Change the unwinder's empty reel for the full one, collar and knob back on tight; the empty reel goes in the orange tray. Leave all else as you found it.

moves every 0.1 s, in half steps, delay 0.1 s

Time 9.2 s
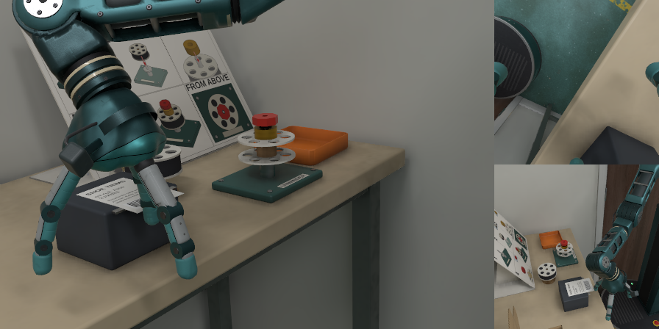C518 R464570403500600500423500563148t500416653i573542653m427542653e515499418

hold
B495500500
B482500500
B466500500
B455500500
B455500500
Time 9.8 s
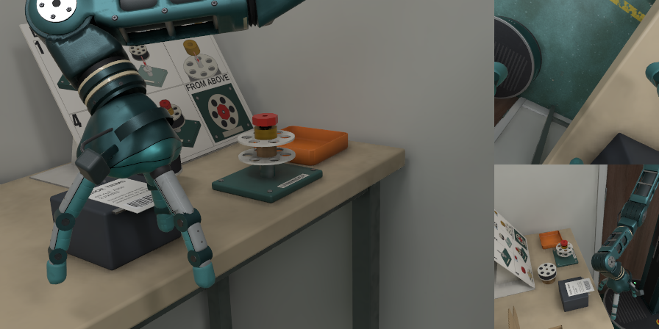C518 R473571396500600500423501563148t500416653i573542653m427542653e524499410

B463500500
B479500500
hold
hold
hold
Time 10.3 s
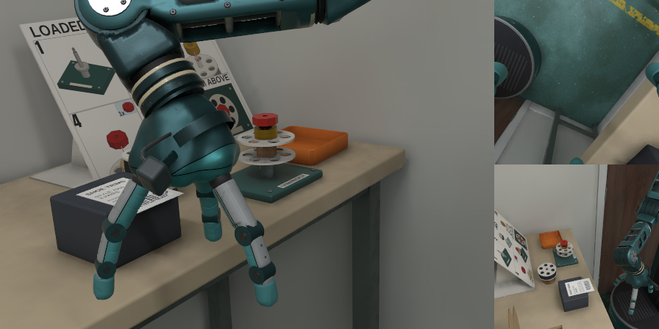C518 R481571390500600500423500563148t500416653i573542653m427542653e533499404

hold
hold
hold
hold
hold
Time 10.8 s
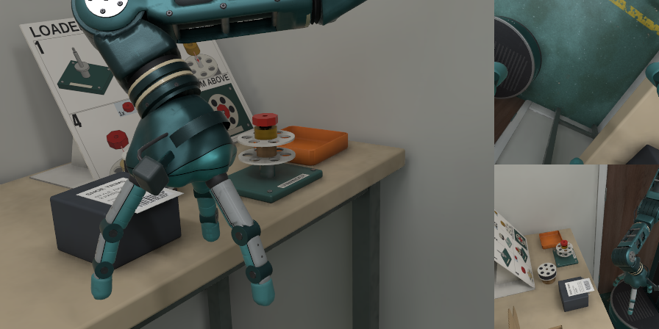C518 R482570389500600500423500563148t500416653i573542653m427542653e532499404

hold
hold
R504496497
R502486498e500488500
R500472500e500470500
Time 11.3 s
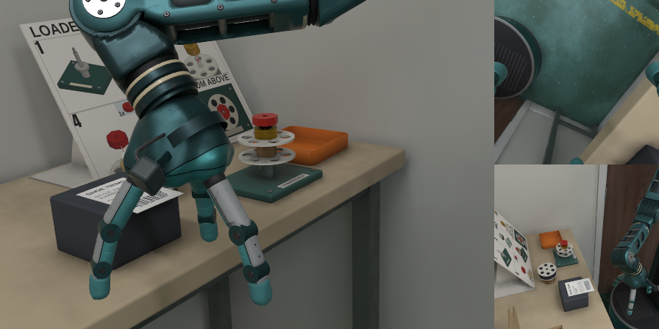C518 R482568389500600500423500563148t500416653i573542653m427542653e532498404

R498458502e500458500
R500454502e502458500
R502460500e500458500
R502474500e498466500
hold
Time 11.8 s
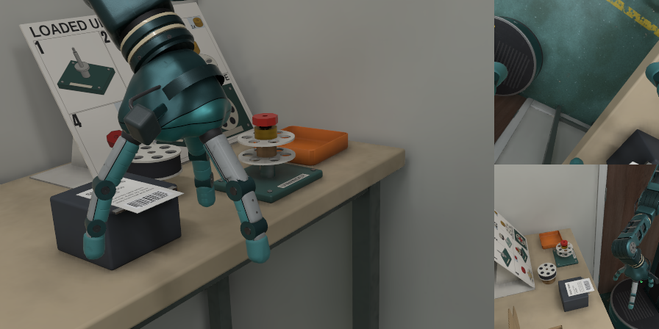C518 R482559389500600500423500563148t500416653i573542653m427542653e532488404

R500498500
hold
hold
hold
R496498513500504500500t500504500i496498500m504498500
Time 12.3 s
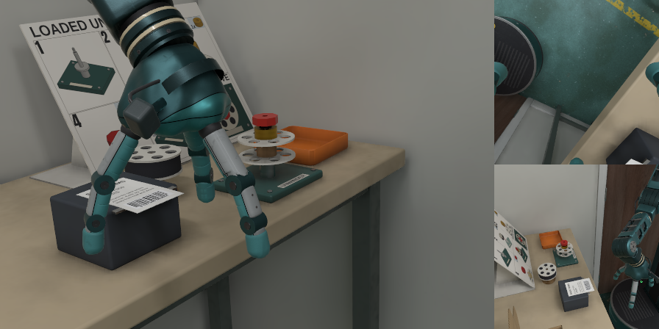C518 R481559389500600500423500563148t500416653i573542653m427542653e532488404

R494496530502510502500t500510500i492495500m508495500
R490492551504518501500t500512500i490494500m510494500
R486490566504524501500t500510500i491495500m509495500
R486486584505530503500t500507500i491495500m509495500
R488484596505536503500t500505500i491495500m509495500
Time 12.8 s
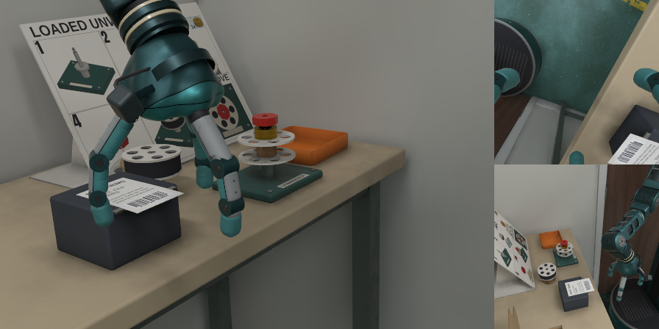C518 R478557404499600503435497576123t500430653i560535653m440535653e533488412

R491484602507538503500t500505500i491495500m509495500
R496482603507538503500t500506500i491495500m509495500
R502482604506538501500t500507500i490494500m510494500
R506484603506538501500t500508500i490494500m510494500
R510482602506538501500t500508500i490494500m510494500
